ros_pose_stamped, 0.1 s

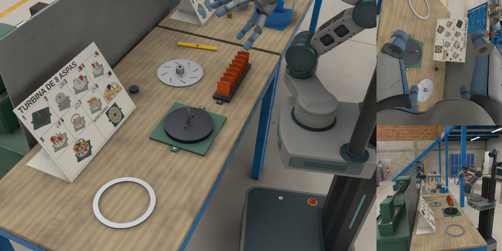R 372 -18 415, 71 36 -61, 63 -71 31, 160, tips 0 -93 158, 93 0 158, 0 93 158, -93 0 158. Base. Camera 303 1154 1070, 13 -72 -68, -99 -17 -1
pose: {position: {x: 0.3722, y: -0.0177, z: 0.4153}, orientation: {x: -0.812, y: -0.379, z: -0.444, w: 0.014}}
gripper: {position: 0.1604}
thumb: {thumb_x: 0.0000, thumb_y: -0.0933, thumb_z: 0.1575}
index: {index_x: 0.0931, index_y: 0.0000, index_z: 0.1576}
middle: {middle_x: 0.0000, middle_y: 0.0931, middle_z: 0.1576}
ring: {ring_x: -0.0931, ring_y: 0.0000, ring_z: 0.1576}
base: {forward: 0.0000, left: 0.0000, turn_left: 0.000}

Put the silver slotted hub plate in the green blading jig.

pose: {position: {x: 0.3724, y: -0.0179, z: 0.4149}, orientation: {x: -0.812, y: -0.379, z: -0.443, w: 0.015}}
base: {forward: 0.0227, left: -0.0011, turn_left: -0.106}
